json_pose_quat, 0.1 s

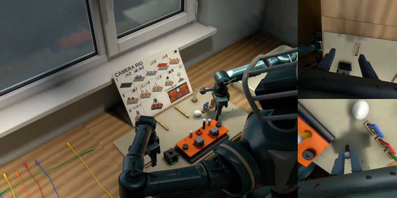R 438 -170 70, 0 0 -100, 87 -50 0, 16. L 393 299 116, 0 0 -100, 100 -9 0, 60. Base. Camera -318 773 1188, 62 -43 -65, -61 -79 -5
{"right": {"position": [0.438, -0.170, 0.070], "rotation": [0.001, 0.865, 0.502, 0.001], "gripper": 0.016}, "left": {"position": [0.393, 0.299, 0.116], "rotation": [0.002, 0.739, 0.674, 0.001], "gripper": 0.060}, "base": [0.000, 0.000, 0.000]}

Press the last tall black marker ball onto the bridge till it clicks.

{"right": {"position": [0.439, -0.169, 0.092], "rotation": [0.001, 0.862, 0.506, 0.001], "gripper": 0.007}, "left": {"position": [0.393, 0.299, 0.115]}}
